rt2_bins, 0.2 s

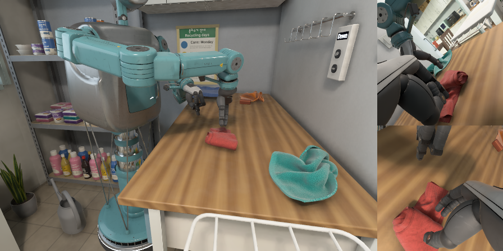R 523 -37 917, 6 -32 -94, -19 92 -33, 44, tips 15 17 124, 21 76 125, 4 76 125. L 403 19 925, 34 -22 -91, -77 49 -41, 0, tips 21 -44 80, 17 -47 124, 6 -43 75. Base. Camera 707 -697 1163, -41 84 -36, 90 43 -2

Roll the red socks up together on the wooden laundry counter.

0 129 122 130 153 132 123 138 128 128 128 128 128 128 128 128 128 128 128 128 128 128 128 255 128 128 128 128 128 128 128 128 128 128 128 128
